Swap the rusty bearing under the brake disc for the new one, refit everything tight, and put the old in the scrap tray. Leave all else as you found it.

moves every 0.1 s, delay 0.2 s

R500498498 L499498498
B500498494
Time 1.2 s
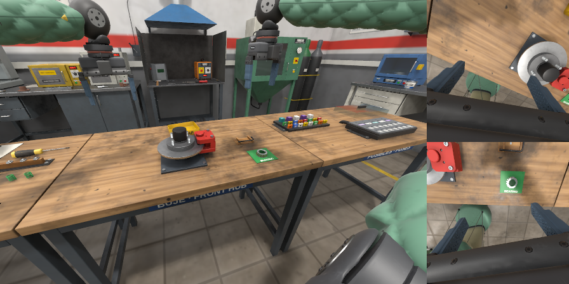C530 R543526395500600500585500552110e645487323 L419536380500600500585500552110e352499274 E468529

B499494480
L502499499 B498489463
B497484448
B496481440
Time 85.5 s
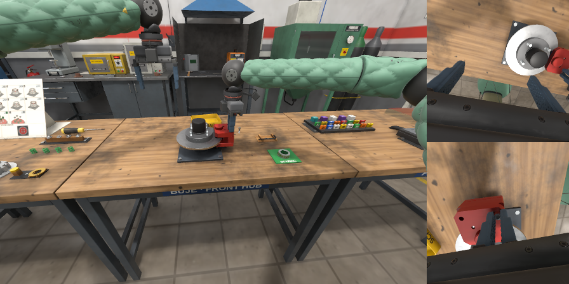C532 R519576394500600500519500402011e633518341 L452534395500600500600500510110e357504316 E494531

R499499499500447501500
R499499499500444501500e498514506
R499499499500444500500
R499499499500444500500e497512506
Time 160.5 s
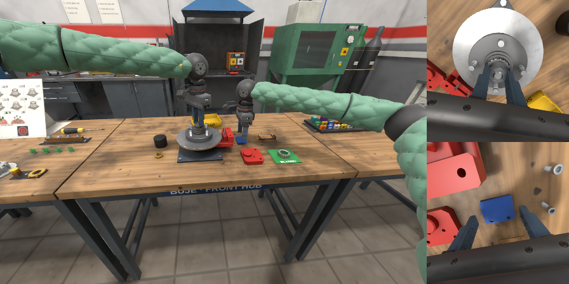C532 R535596415500600500491500600072e639546343 L485572399500600500425500566026e380499330 E494531

L499498498500445500500
L499498498500446500500
L499498498500445500500e517483497
L499498498500445500500
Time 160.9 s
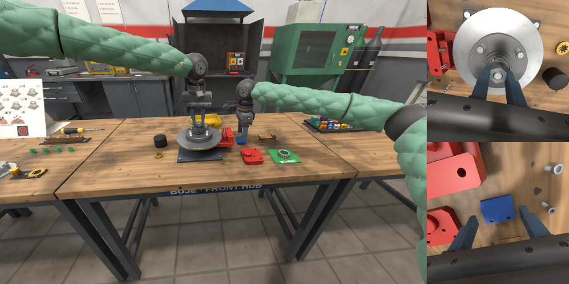C532 R535596415500600500491500600072e639546343 L485572399500600500400500491026e384490326 E494531

L499498498500445500500
L499499498500445500500e522480495
L499499498500444500500
L500499498500448500500
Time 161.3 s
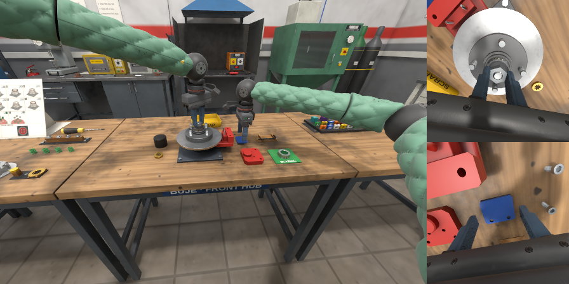C532 R535596415500600500491500600072e639546343 L485572399500600500437500422026e390481322 E494531

L499499498500467500500
L499499498500487500500
hold
hold
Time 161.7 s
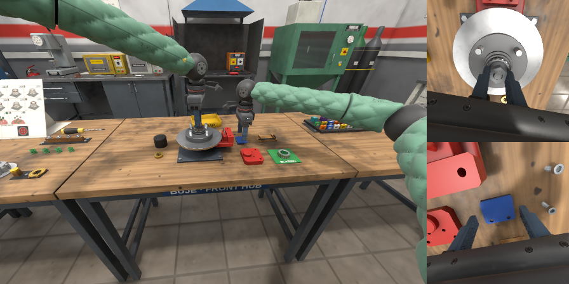C532 R535596415500600500491500600072e639546344 L485572399500600500491500400026e397471318 E494531

L500499499500500500516
hold
hold
L499498498
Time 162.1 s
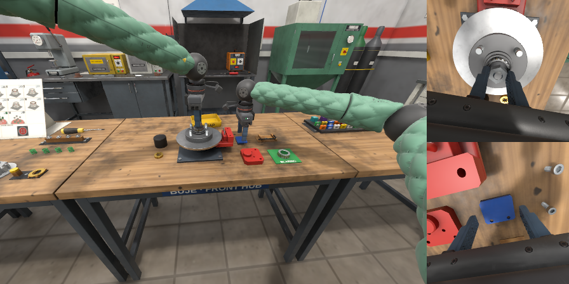C532 R535596415500600500491500600072e639546344 L485572399500600500492500400040e398471318 E494531

L499498498500504500500
L499498499500523500500
L499499499500543500500
L498499499500553500500
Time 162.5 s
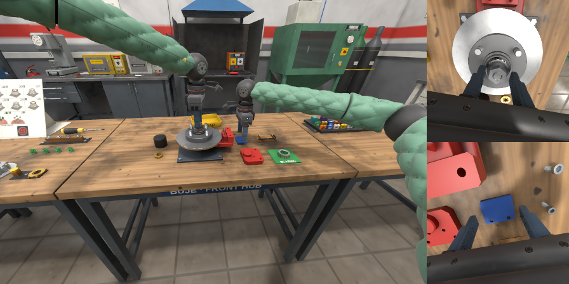C532 R535596415500600500491500600072e639546344 L485572399500600500486500401042e397471318 E494531

L499499499500556500500e485530517
L499499499500555500500
L500499499500554500500
L500498499500554500500e490528515
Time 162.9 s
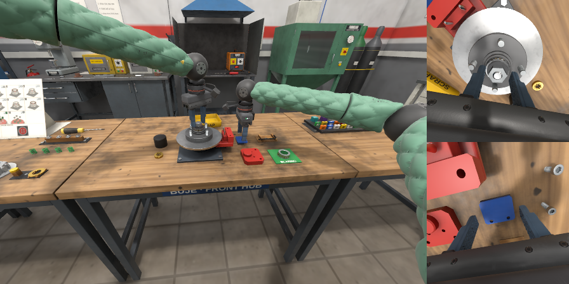C532 R535596415500600500491500600072e639546343 L485572399500600500421500438042e390481322 E494531

L499498499500555500500
L499499498500556500500
L499500498500556499500e493527513
L499499499500556500500
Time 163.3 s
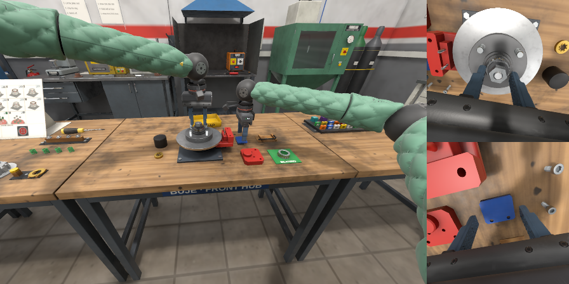C532 R535596415500600500491500600072e639546343 L485572399499600500401499512042e384490326 E494531

L500498499500555500500
L499499499500555500500e497525512
L499498499500554500500
L499498499500554500500
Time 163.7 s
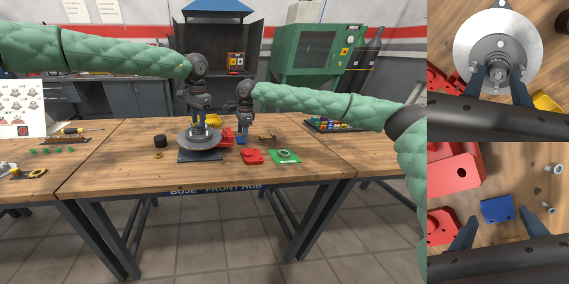C532 R535596415500600500491500600072e639546343 L485572399500600500441500581042e380499330 E494531

L500499498500555500500e498523510
L499499499500555500500
L499499499500555500500e500520509
L499499499500556500500
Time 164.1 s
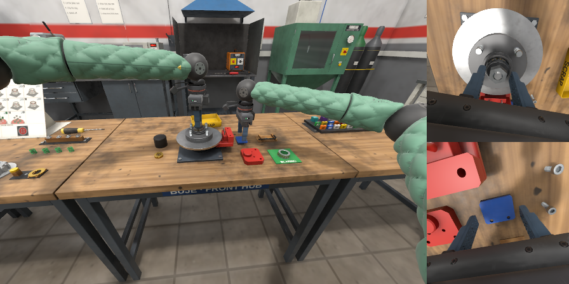C532 R535596415500600500491500600072e640546343 L485572399500600501517500599042e378507332 E494531

L499498498500555500500
L499499499500556500500e502520509
L499499499500555500500
L500498499500556500500
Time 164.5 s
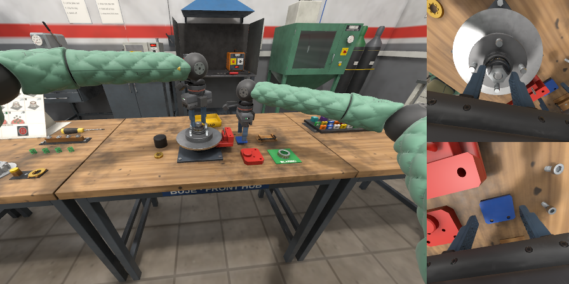C532 R535596415500600500491500600072e640546343 L485572399500600501583500556042e376514334 E494531

L499499499500555501500e503518508
L499499499500556501500
L500498498500552500500e503516507
L499499498500532500500
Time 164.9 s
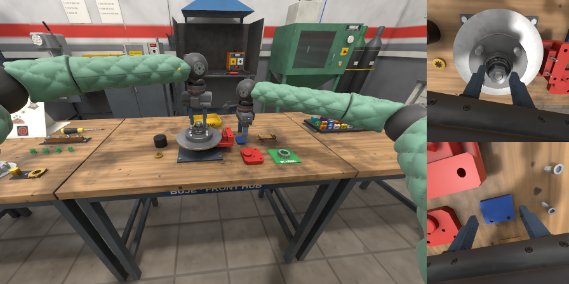C532 R535596415500600500491500600072e640546343 L485572399500600500598500479042e375520336 E494531

L499498499500512500500
hold
L500499499500500500460
L499499498500500500460
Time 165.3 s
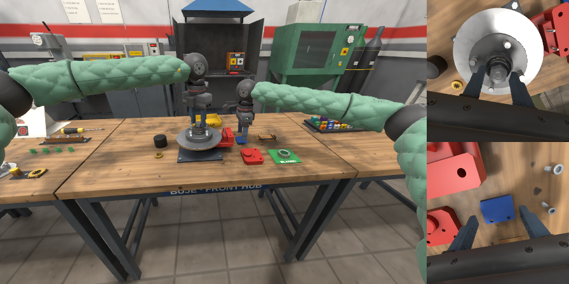C532 R535596415500600500491500600072e640546343 L485572399500600500582500443042e375523337 E494531

L499499498500500500460
L499498499500500500462
hold
hold
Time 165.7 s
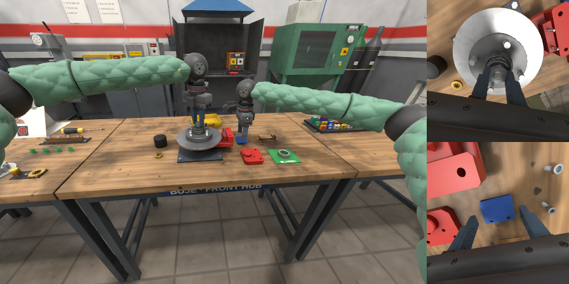C532 R535596415500600500491500600072e640546343 L485572399500600500582500443026e375523337 E494531

L499498499500496500500
L499498499500477500500
L499498499500457500500e504493500
L499498499501447500500
L499498499501445500500e505490499
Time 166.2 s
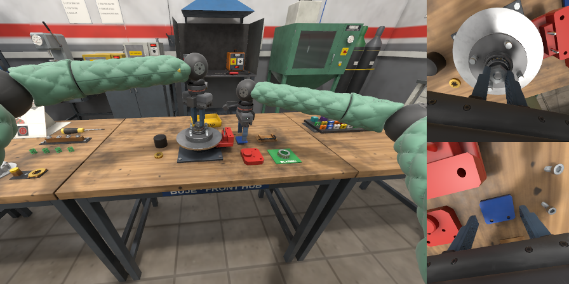C532 R535596415500600500491500600072e640546343 L485572399500600500589500454026e375523337 E494531

L499498499500444500500
L499498499500443500500e506488499
L499498499501444500500
L499498499501444500500
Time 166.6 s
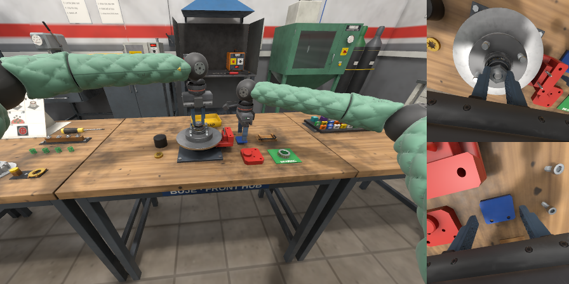C532 R535596415500600500491500600072e640546343 L485572399500600500595500530026e376517335 E494531

L499498499501445500500e506489499
L499498499501446500500
L499498499501444500500e508486498
L499498499501444500500
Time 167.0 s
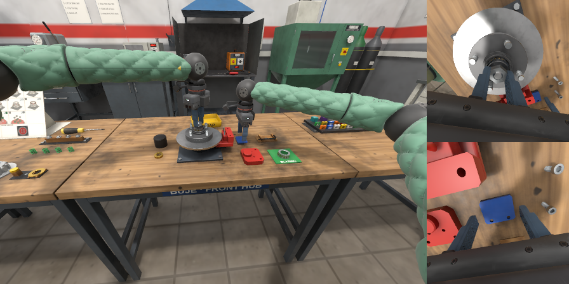C532 R535596415500600500491500600072e640546343 L485572399500600500545500589026e377511334 E494531

L499498499501444500500e509486498
L499498499501446500500
L499498498501445500500e511484498
L499498498501444500500
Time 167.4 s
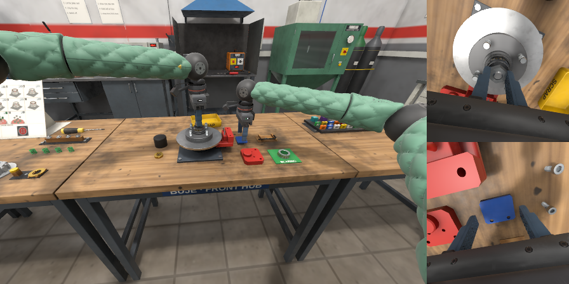C532 R535596415500600500491500600072e639546343 L485572399500600500466500594026e379504331 E494531

L499498498500444500500e512483497
L499498498500445500500
L499498498500445500500
L499498498500445500500e516483497
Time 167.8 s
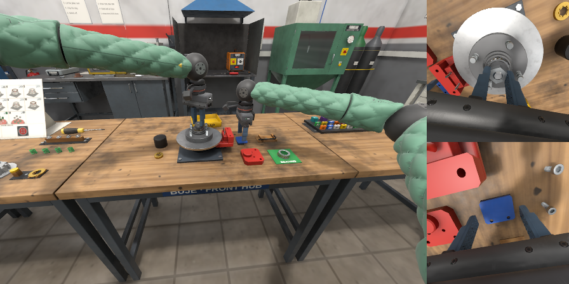C532 R535596415500600500491500600072e640546343 L485572399500600500409500540026e382495328 E494531

L499498498500445500500
L499498498500444500500
L499498498500444500500e520482496
L499498498500445500500
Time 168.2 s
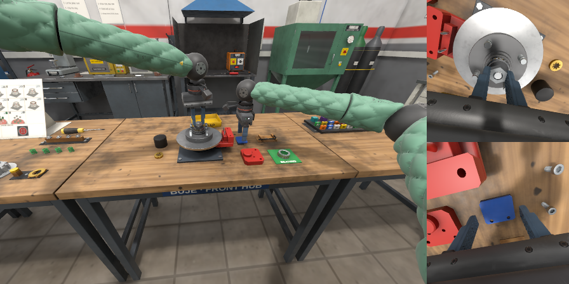C532 R535596415500600500491500600072e640546343 L485572399500600500407500462026e386486324 E494531

L500498498500445500500
L500498498500449500500
L500498498500466500500
hold
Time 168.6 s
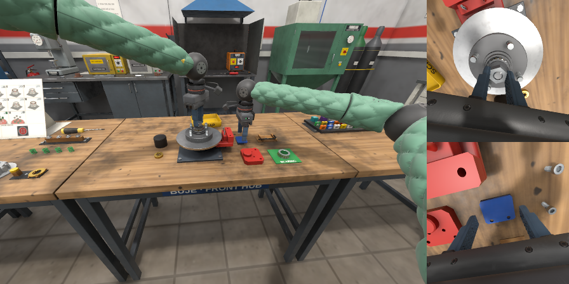C532 R535596415500600500491500600072e639546344 L485572399500600500463500407026e393476320 E494531

hold
hold
L499498499500500500516
hold
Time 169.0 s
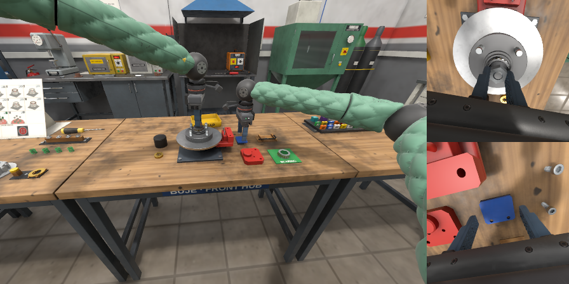C532 R535596415500600500491500600072e639546343 L485572399500600500492500400026e396472318 E494531

hold
hold
L499499499500513500500
L499499498500534500500e492520514
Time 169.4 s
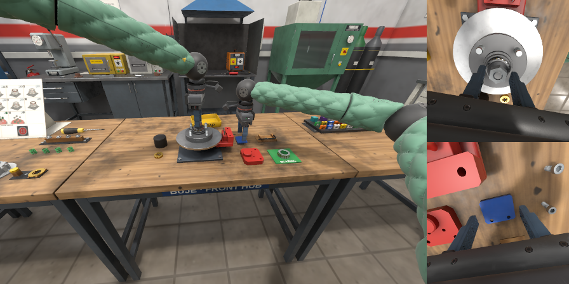C532 R535596415500600500491500600072e639546344 L485571399500600500492500400042e396472318 E494531

L499500499500549500500
L499499499500554500500
L499499499500554500500
L500498498500556500500e488529516
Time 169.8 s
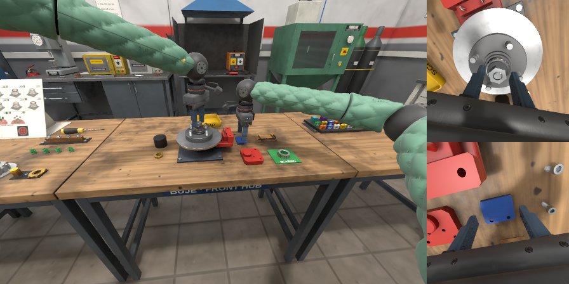C532 R535596415500600500491500600072e639546344 L485572399500600500444500417042e392477321 E494531

L500498498500556500500
L500498499500555500500
L499500499500555500500e492528514
L499499499500554500500
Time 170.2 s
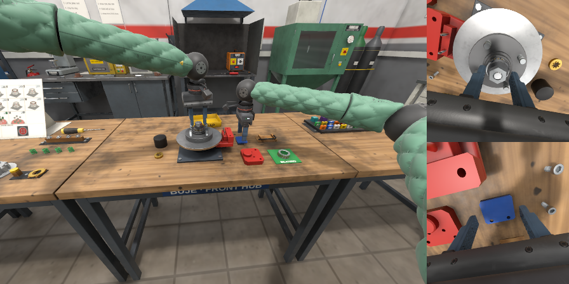C532 R535596415500600500491500600072e639546343 L485572399500600500401500484042e385487325 E494531

L499498498500556500500e495525512
L499499499500556500500
L499499499500556500500
L499499499500555500500e497524511
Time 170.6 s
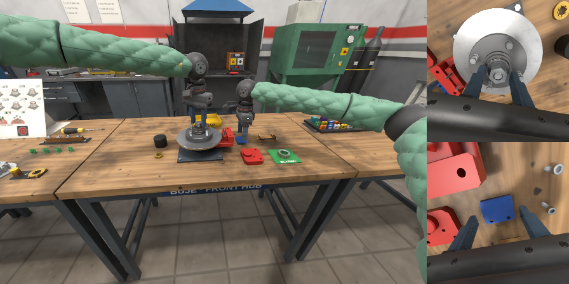C532 R535596415500600500491500600072e640546343 L485571399499600500420499560042e381496329 E494531

L499499499500555500500
L500498498500555500500e499522510
L500499499499555500500
L499499499500555500500e500521510
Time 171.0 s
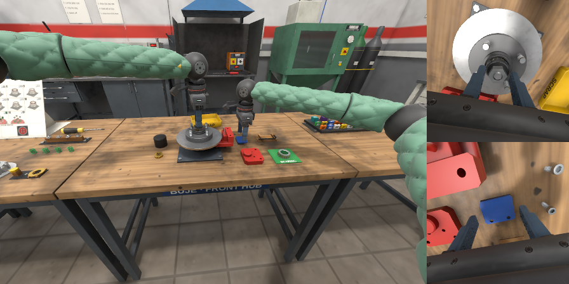C532 R535596415500600500491500600072e640546343 L485571399500600501487499599042e378505331 E494531

L499499499500555500500
L499498498500554500500
L499499499500555500500e501519508
L499499499500555500500
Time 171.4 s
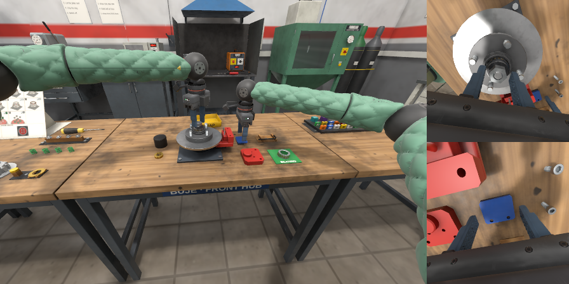C532 R535596415500600500491500600072e640546343 L485572399500600500563500578042e376512334 E494531

L499498499500555500500
L499499499500555500500e503518508
L499499499500556501500
L500498498500555500500
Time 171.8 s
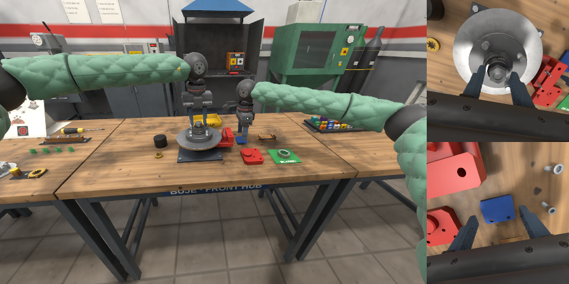C532 R535596415500600500491500600072e640546343 L485572399500600500600500509042e375518336 E494531

L500499498500543500500e503514506
L499499499500521500500
hold
hold
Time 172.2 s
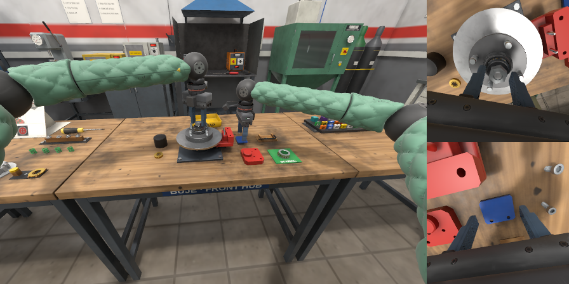C532 R535596415500600500491500600072e640546343 L485571399500600500583500444042e375523337 E494531

L499498499500500500460
L499498499500500500460
L499498499501500500460
L499499499501500500468
hold
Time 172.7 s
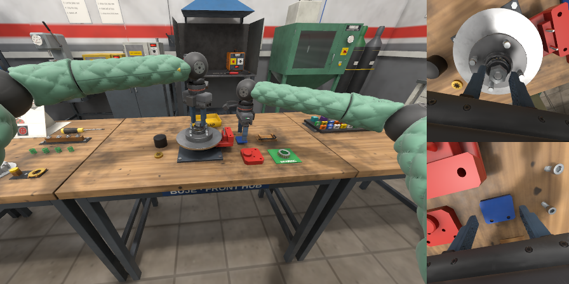C532 R535595415500600500491500600072e640546343 L485571399500600500582500443032e375523337 E494531

L499499499500500500500
L499499499500488500500
L499499499500467500500
L499499499500450500500e504493500
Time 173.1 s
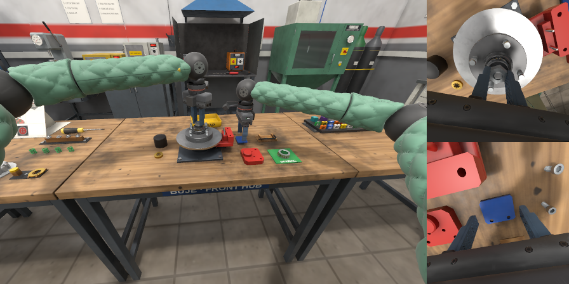C532 R535595415500600500491500600072e640546343 L485571399500600500583500444026e375523337 E494531

L499499499500445500500
L499499499500444500500e504490499
L499499499501445500500
L499499499501444500500e505489499
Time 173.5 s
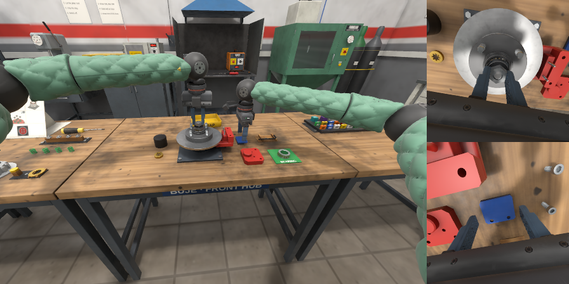C532 R535596415500600500491500600072e639546344 L485571399500600500599500510026e375519336 E494531

L499499499500445499500
L499499499500444500500e506489499
L499499499501444500500
L499499499501445500500e507488498
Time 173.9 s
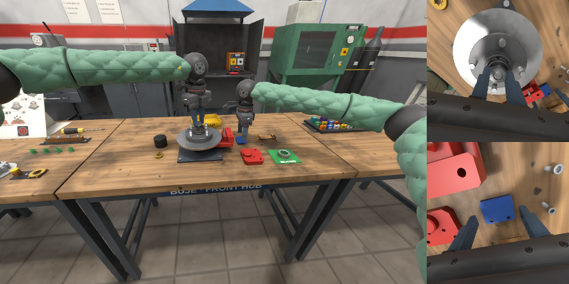C532 R535596415500600500491500600072e639546344 L485572399500600500561500579026e376514335 E494531

L499499499500445500500
L499499499501445500500e508487498
L499499499501446500500
L499499499500445500500e509486498
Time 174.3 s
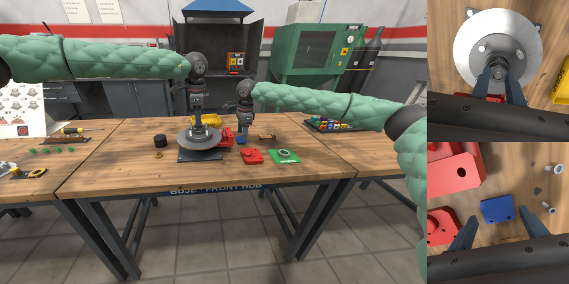C532 R535595415500600500491500600072e639546344 L485571399500600500485500599026e378506332 E494531

L499499499500445500500
L499499499501444500500
L499499498501444500500e512484497
L499499498500444500500
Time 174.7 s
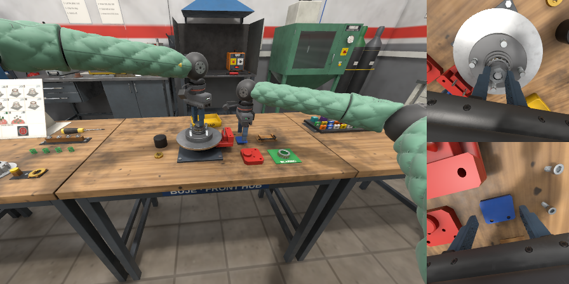C532 R535596415500600500491500600072e639546344 L485571399500600500419500558026e380499330 E494531

L499499498500445500500e515482497
L499499498500446500500
L499499498500444500500
L499499498500444500500e519482496
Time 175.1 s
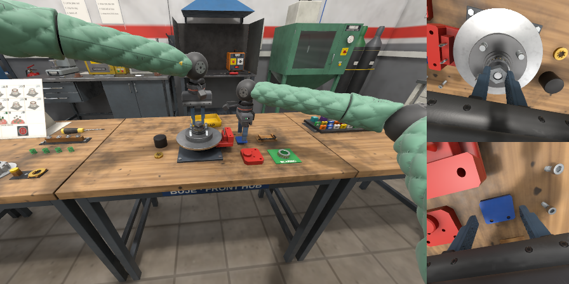C532 R535596415500600500491500600072e639546343 L485571399500600500402500482026e384490326 E494531

L499499498500445500500
L499499498500446500500
L499499498500445500500
L499499499500456500500
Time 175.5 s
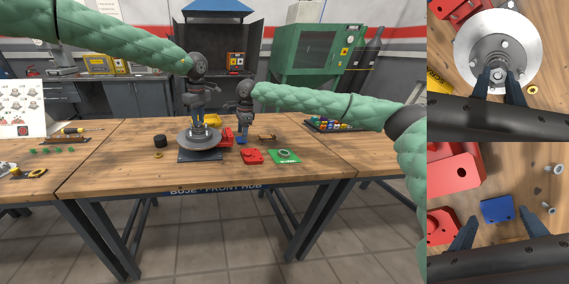C532 R535596415500600500491500600072e639546344 L485571399500600500445500417026e390480322 E494531

L499499499500478500500
hold
hold
L499499499500500500516
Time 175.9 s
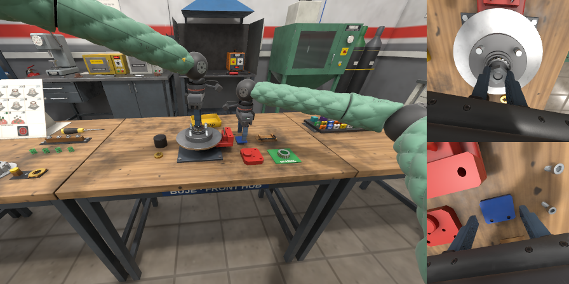C532 R535596415500600500491500600072e639546344 L485571399500600500492500400026e395473319 E494531

hold
hold
hold
L499498498500504500500
